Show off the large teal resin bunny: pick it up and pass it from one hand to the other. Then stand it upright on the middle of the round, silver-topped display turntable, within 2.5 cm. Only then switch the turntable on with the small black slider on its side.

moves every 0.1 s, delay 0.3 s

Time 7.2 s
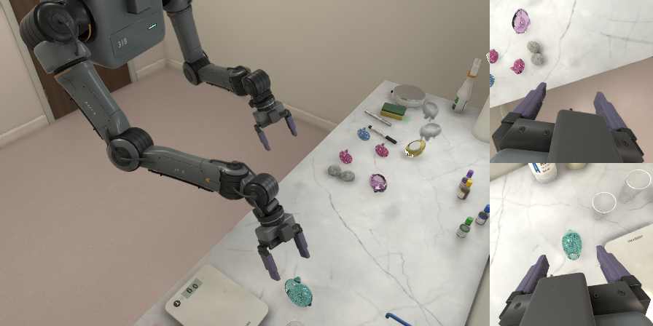C541 R527714391536582455422500438094e423662446 L530702505540588476413529461094e454677588

hold
hold
hold
R502510498500500500489
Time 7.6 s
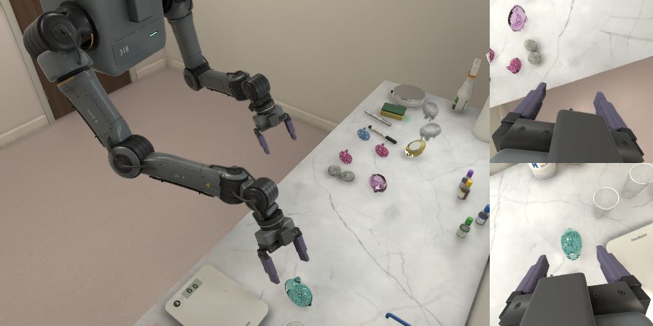C541 R527717391536582455422500438094e423666446 L530705505540588476413529461094e454682587

R504520496
R506528493
R507532491
R507526492
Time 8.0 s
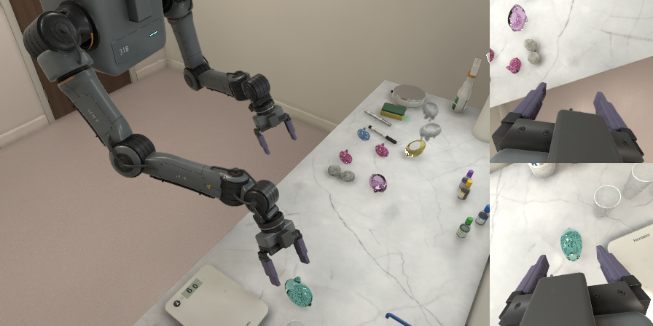C541 R528720390536582455422500438094e424666446 L530705505540588476413529461094e454682587

R505516495
R502507498
L500500500
hold
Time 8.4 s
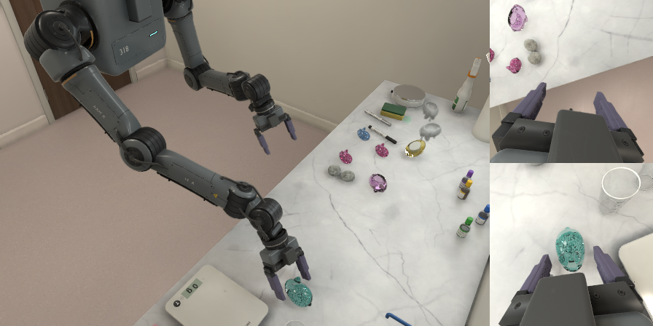C541 R531732386536582455422500438083e432660446 L530705505540588476413529461094e454682587

R500500500500500500460
R500500500500500500460
R500500500500500500460
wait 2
R500500500500500500460
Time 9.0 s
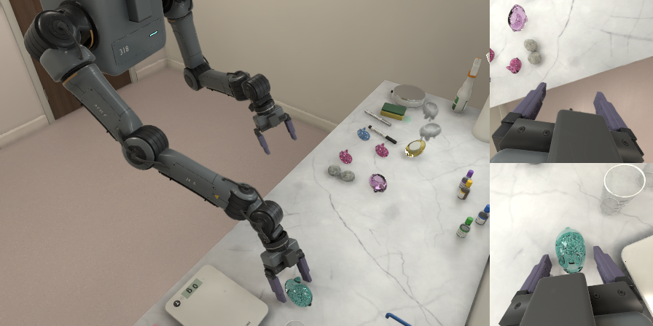C541 R531733386536582455422500438083e433659446 L530705505540588476413529461094e454682587

R500500500500500500460
R500500500500500500490
R500499500500500500490
R500491500500500500490 L499500498500501500500
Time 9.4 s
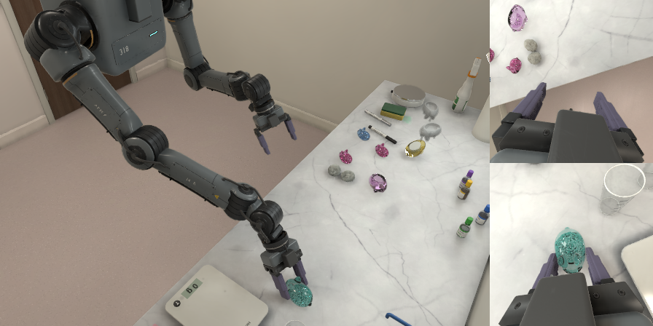C541 R531733386536582455422500438054e433659446 L530705505540588476413529461094e454682587

R500481499 L499499495500502499500
R500466499499499500500 L498499492499502498500
R500455501499498500500 L498498491499502498500
R499453503497494499500 L496498489500503498500
R498458504495489498500 L495497486500504497500
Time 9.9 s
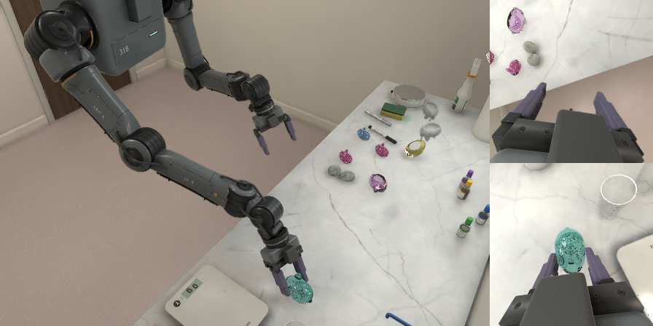C541 R531727386536582455422500438054e431660445 L529705504540588475412529462094e454682587

R497472506494485498500 L495497484499505497500
R497486507493484498500 L495497482499506497500
R496495507493483498500 L493496480499506496500
R496497507493483497500 L494496480499506496500
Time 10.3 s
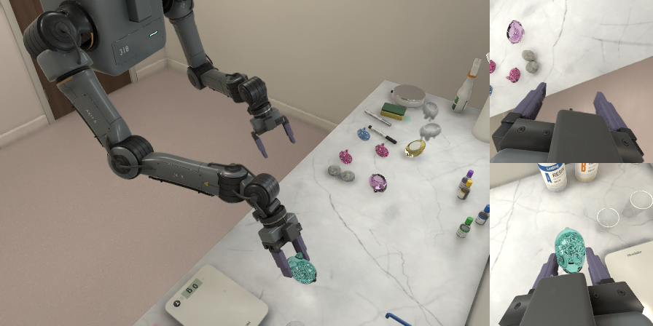C541 R530707388543579456430498428054e423665444 L528703498542586472412533467094e458681588

R497497508493483497500 L494496480499506496500
R496497508493483498500 L493496480499506496500
R497497508493483498500e482505495 L494496480499505496500
R496498508493483498500 L494496480499505496500
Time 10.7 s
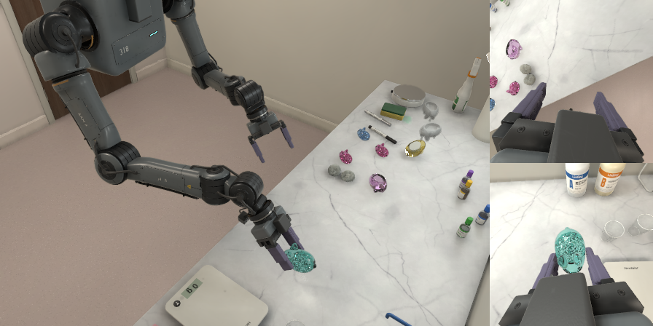C541 R529705391557572461451491413054e414670444 L525702490544583467411537474094e462680587

R496498507493483497500 L494496480499506496500
R496498509493483497500 L493496480499506496500
R495498509493484498500 L493496480499506497500
R495497509493484498500 L494496480499506497500
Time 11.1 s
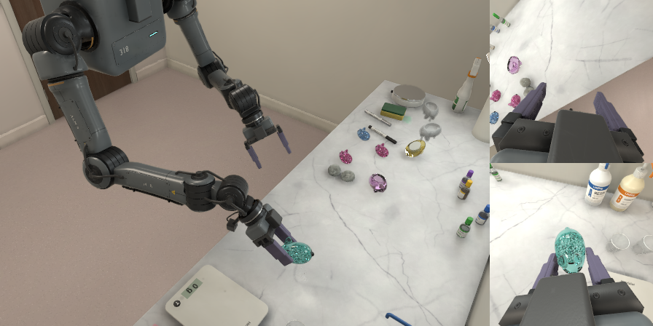C541 R527704395568567469475481405054e406673442 L522700481547580462412543481094e468678585

R495498508493483498500 L493496479499506496500
R496498509494483498500 L493496480499506496500
R496497509494483498500 L494496480499506496500
R495497509493483498500 L494496480499506496500
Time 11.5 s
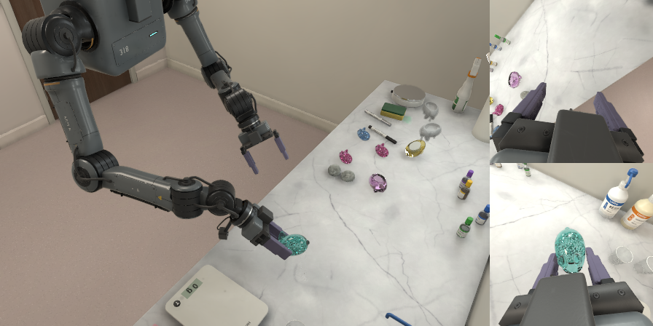C541 R525703399577561481499471404054e399673439 L519698472547577457413548489094e471677582

R494498509493483497500 L493496480499506496500
R494498509493483497500 L493496480499506496500
R494498509493483498500 L493496481499505496500
R495498509493483498500 L494495480499505496500
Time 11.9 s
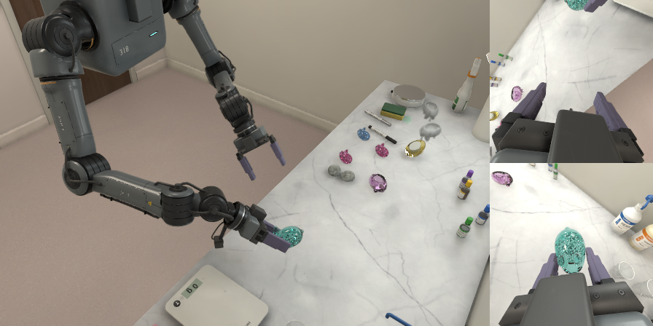C541 R522702403582558496523461411054e396671434 L516697463548573451415553496094e476675578

R494499509493484498500 L494495480500506496500
R494498509493484498500 L493496480500506496500
R494498509493483498500 L493497480499506496500
R493498509493483498500 L493496480499506497500
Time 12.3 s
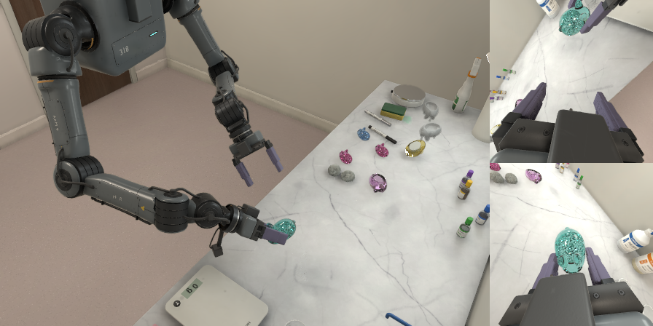C541 R520701407583555511543450425054e393668429 L513695454548569446419558502094e479672573

R493498510494483498500 L493496481499506497500
R493499509494483498500 L493496481499506496500
R494498509493483498500 L494496483499505496500
R493498509493483498500 L496497485499504497500
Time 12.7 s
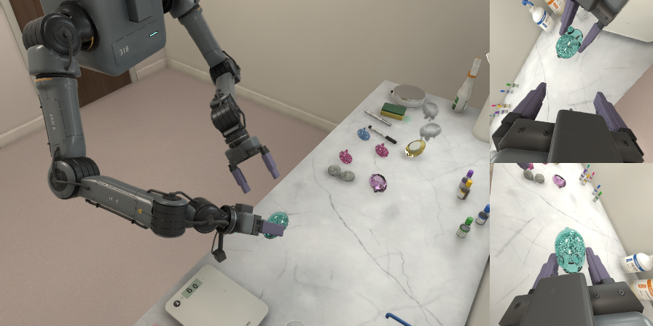C541 R517700412580554526559441444054e393664423 L510693445547566442423563509094e481670567

R493499509493484498500 L496497488499504498500
R493499508494485498500 L496498491500503498500
R494499506495488498500 L497499493
R496499504497491499500 L499499494500501499500
